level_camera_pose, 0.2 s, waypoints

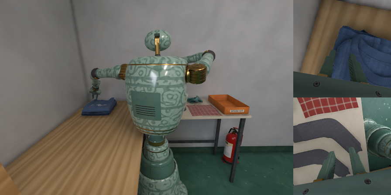R 279 299 1259, 7 99 -12, -3 -11 -99, 30. L -598 459 1476, -31 89 32, 95 31 7, 29. Base. Camera 1357, -1 31 95, 100 4 0
R570575565507599488497489401030 L351615619469589532595531507029 B500500500

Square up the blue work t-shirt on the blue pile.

R570575565507599488496488401030 L348621621468589533595531508029
